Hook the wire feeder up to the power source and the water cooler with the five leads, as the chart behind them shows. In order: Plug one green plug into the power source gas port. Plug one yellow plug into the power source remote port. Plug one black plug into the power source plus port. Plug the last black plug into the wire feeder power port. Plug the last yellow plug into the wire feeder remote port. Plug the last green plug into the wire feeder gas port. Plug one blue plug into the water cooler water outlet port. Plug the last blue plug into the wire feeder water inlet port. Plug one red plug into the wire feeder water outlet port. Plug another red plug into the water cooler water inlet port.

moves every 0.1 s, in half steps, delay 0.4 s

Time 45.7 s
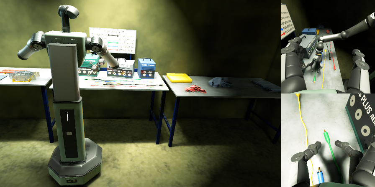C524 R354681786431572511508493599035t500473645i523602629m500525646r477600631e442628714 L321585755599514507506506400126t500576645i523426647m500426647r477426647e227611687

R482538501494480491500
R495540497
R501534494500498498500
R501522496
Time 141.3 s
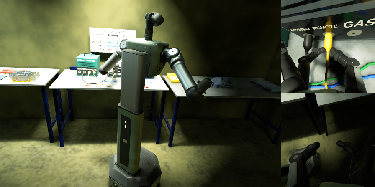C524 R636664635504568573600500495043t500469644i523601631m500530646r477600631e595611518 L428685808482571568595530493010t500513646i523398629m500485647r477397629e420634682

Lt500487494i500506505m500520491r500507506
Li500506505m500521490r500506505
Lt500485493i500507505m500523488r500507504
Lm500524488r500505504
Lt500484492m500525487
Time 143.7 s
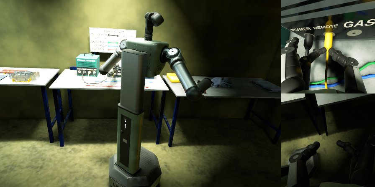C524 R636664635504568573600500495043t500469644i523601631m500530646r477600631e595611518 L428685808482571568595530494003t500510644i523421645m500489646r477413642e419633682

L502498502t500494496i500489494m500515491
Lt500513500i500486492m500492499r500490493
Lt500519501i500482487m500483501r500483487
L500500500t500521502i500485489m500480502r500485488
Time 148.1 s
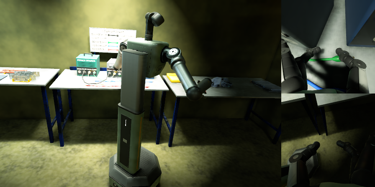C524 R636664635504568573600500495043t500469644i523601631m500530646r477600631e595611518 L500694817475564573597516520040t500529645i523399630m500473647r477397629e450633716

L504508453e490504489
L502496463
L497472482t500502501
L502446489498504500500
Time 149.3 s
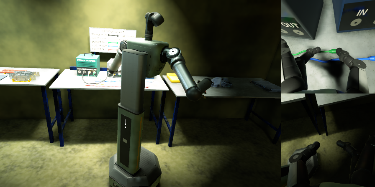C524 R636664634504568573600500495043t500469644i523601631m500530646r477600631e595611518 L506680798496572569600509497040t500529645i523399630m500473647r477397629e441641698

L503496483e546516474
L499498496
L496500501500500500500
hold
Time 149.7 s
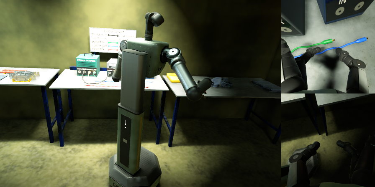C524 R636664635504568573600500495043t500469644i523601631m500530646r477600631e595611518 L509679791514577562597501476039t500529645i523399630m500473647r477397629e452651683

L499504506500508500500t500498500m500502500
L501512516500522500500t500495499i500500499m500507499r500502502
L502518524500532500500t500498500i500499499m500502500r500500501
L502520526498534500500i500497497
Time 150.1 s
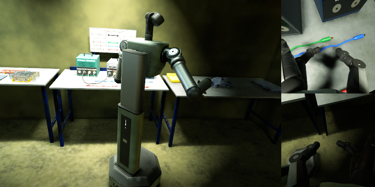C524 R636664635504568573600500495043t500469644i523601631m500530646r477600631e595611518 L509679790516578561597500474039t500529645i523399630m500473647r477397629e457653680

L500520526498536500500t500501500i500497498
L500518526498536500500i500496496
L500518526498534500500i500498498m500499500r500499499
L500518524498534500500
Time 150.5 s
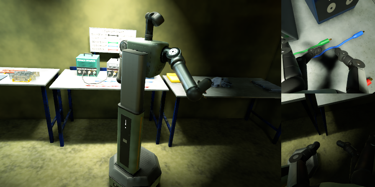C524 R636664635504568573600500495043t500469644i523601631m500530646r477600631e595611518 L510682795527578556589501455033t500527645i523400632m500476646r477398630e465654683

L500518524498534500500
L500518526498534500500r500498498
L502524522500530500500
L499532516500522500500
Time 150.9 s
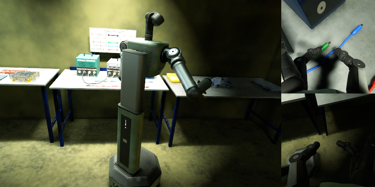C524 R636664635504568573600500495043t500469644i523601631m500530646r477600631e595611518 L511687800541579546574501433035t500527645i523397629m500475646r477399631e466650695

L499534508500512502500
L498528502
L500518490500500500500
L502508473
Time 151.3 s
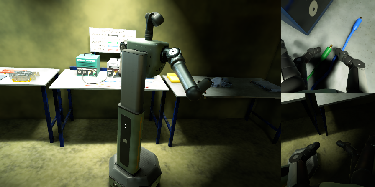C524 R636664635504568573600500495043t500469644i523601631m500530646r477600631e595611518 L512693805549580535558500418035t500527645i523397629m500475647r477399631e464644706

L504500461
L503500459
L503500467
hold
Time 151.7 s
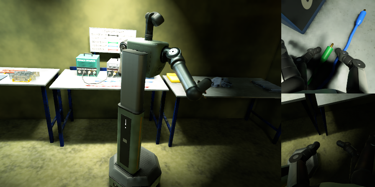C524 R636664635504568573600500495043t500469644i523601631m500530646r477600631e595611518 L512697803550580534556501417035t500527645i523397629m500475647r477399631e463645704

hold
L498500500
hold
L498498498
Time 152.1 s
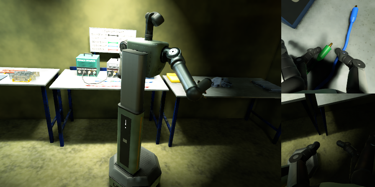C524 R636664635504568573600500495043t500469644i523601631m500530646r477600631e595611518 L513697797549580534556501417035t500527645i523397629m500474647r477399631e463648699

hold
L498496498
Lt500501500
L498498498
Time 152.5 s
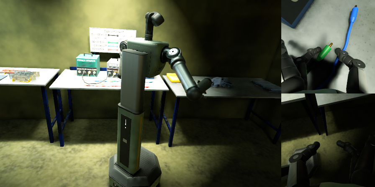C524 R636664635504568573600500495043t500469644i523601631m500530646r477600631e595611518 L513698797549580534556501417035t500527645i523397629m500474647r477399631e463648699

hold
hold
L495474497500502500500
L491452495502506498500
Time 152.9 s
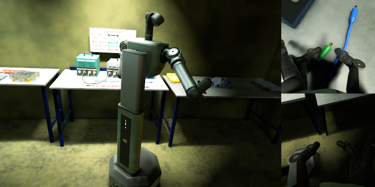C524 R636664635504568573600500495043t500469644i523601631m500530646r477600631e595611518 L513697797549580534556501417036t500527645i523397629m500474647r477399631e463648699

L481452495503516495500e475484522
L474468492505526495500e456476530
L468474491505532495500t500499500e444470532
L468476489505532493500e442466532
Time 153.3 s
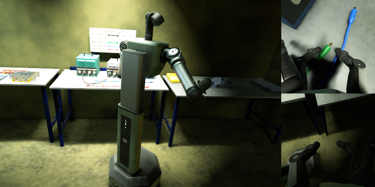C524 R636664635504568573600500495043t500469644i523601631m500530646r477600631e595611518 L512692797551579534555501416036t500528645i523397629m500474647r477399631e462647700

L468474489505532493500e442460530
L467474487505532493500e446458529
L470474489505532493500e450454531
L472476489505530493500e452452530
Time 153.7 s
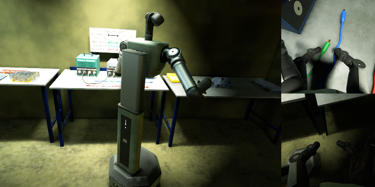C524 R636664635504568573600500495043t500469644i523601631m500530646r477600631e595611518 L507686795560576526536503407036t500527645i523397629m500474647r477399631e451642706

L481484493503518495500e469468519
hold
L500498498
hold
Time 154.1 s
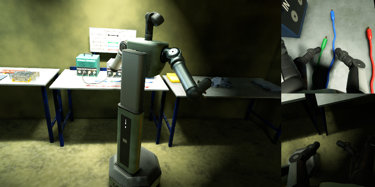C524 R636664635504568573600500495043t500469644i523601631m500530646r477600631e595611518 L501681793567573515516506401035t500527645i523397629m500474647r477399631e442635711

hold
hold
L519528505493498507500e506484521
L537558512486496512500e513470542
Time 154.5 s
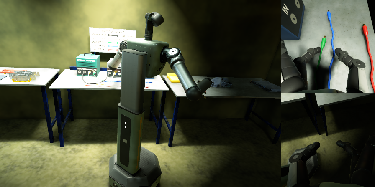C524 R636664635504568573600500495043t500469644i523601631m500530646r477600631e595611518 L500680792569572512511506401035t500527645i523397629m500474647r477399631e438630713

L531566513486496512500e515470540
L515558508491496508500e516486526
L504540501
L500526498500502502500
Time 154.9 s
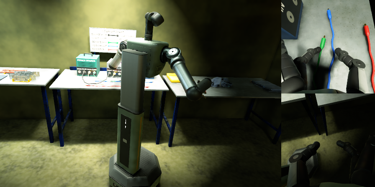C524 R636664634504568573600500495043t500469644i523601631m500530646r477600631e595611518 L504686793565575509511501401035t500527645i523397629m500474647r477399631e440627717

L500512500502514502500
L503504504502524500500
L501506506500520500500t500501500
L499508504500514500500
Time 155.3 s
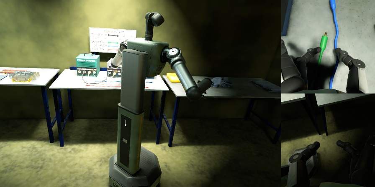C524 R636664635504568573600500495043t500469644i523601631m500530646r477600631e595611518 L506696795562578506512498401035t500527645i523397629m500474646r477399631e443625721

hold
L496508499500502502500t500498500
hold
hold
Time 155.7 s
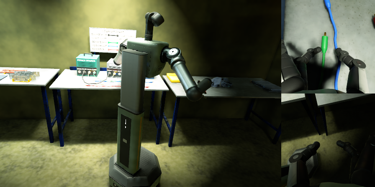C524 R636664635504568573600500495043t500469644i523601631m500530646r477600631e595611518 L507697795563577497498498400037t500529645i523397629m500474646r477399631e450619730

L500502498m500501500r500498498
L504496499t500495500m500505500
hold
Lt500495500m500505500
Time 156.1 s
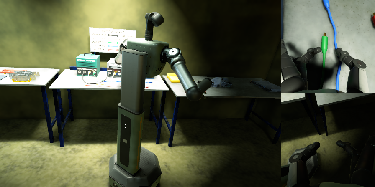C524 R636664634504568573600500495043t500469644i523601631m500530646r477600631e595611518 L507697795563577496497497400037t500529645i523397629m500474646r477399631e451619730

L499500496t500496500m500505500
L499502496t500495500m500505500
L500502498m500505500
Lt500495500m500505500
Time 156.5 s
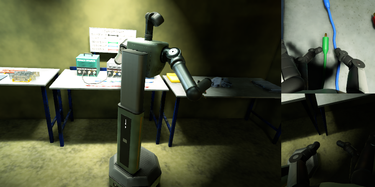C524 R636664635504568573600500495043t500469644i523601631m500530646r477600631e595611518 L507697796563578496497497400029t500525645i523397629m500479647r477400631e451619730

L500504500t500495500m500505500
Lt500495500m500505500
Lt500501500m500505500
Lt500501500m500505500
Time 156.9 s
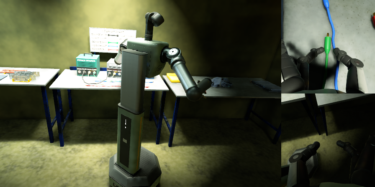C524 R636664635504568573600500495043t500469644i523601631m500530646r477600631e595611518 L507697795563578496497498400021t500522645i523397629m500484647r477400631e451619730

Lm500506500
L500502500t500497499m500504498
L500494498t500493498i500503502m500508496r500499499
L500482498t500492498i500504504m500507496r500501500
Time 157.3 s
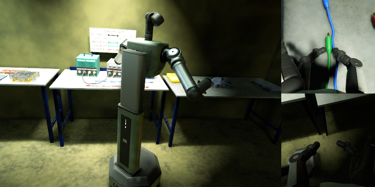C524 R636664635504568573600500495043t500469644i523601631m500530646r477600631e595611518 L507697795563578496497498400015t500521645i523397629m500489647r477400631e451619730

L500460498i500505504e475492494
L498440498m500503499e463480498
L498434498t500497499i500502501m500504499r500498498e461472498
L500434498t500501502i500494494m500496504r500493494e462466504
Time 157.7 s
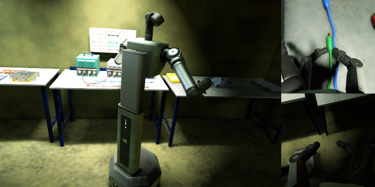C524 R636664635504568573600500495043t500469644i523601631m500530646r477600631e595611518 L507695796563578496497498400004t500517644i523400631m500496644r477401633e450619730

L500432498t500499502m500498504e464460506
L500438498m500498503e470462505
L500460498t500496500e483474505
Lt500495500
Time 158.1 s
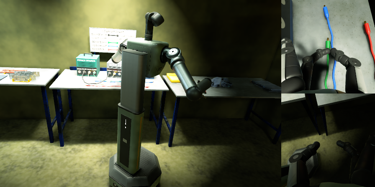C524 R636664635504568573600500495043t500469644i523601631m500530646r477600631e594611518 L507682796563578497498498400000t500514643i523406636m500498644r477404635e441614730

Lt500495500
Lt500495500
Lt500495500
Lt500493497i500496496m500513494r500499499
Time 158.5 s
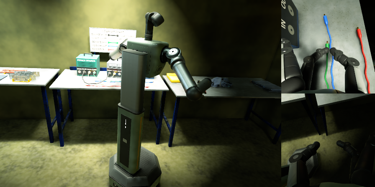C524 R636664635504568573600500495043t500469644i523601631m500530646r477600631e595611518 L507674795562578497497498400000t500513645i523402634m500496647r477400631e437608730

Lt500496497i500498498m500510494r500498498
Lt500505499m500498498
Lt500515500m500483500r500497497
Lt500517500m500479500r500496497
Lm500482501
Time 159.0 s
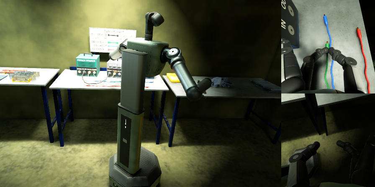C524 R636664635504568573600500495043t500469644i523601631m500530646r477600631e595611518 L507674796563578497497498400000t500509645i523402634m500495647r477400631e437608730

hold
Lt500504500r500499499
hold
hold
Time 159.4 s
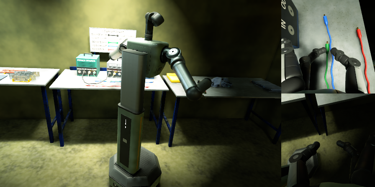C524 R636664635504568573600500495043t500469644i523601631m500530646r477600631e595611518 L507674796563578497497498400023t500521645i523404635m500481646r477399630e437608730

hold
L489484498
L473464498e472466501
L469460499e468458501
L482478499
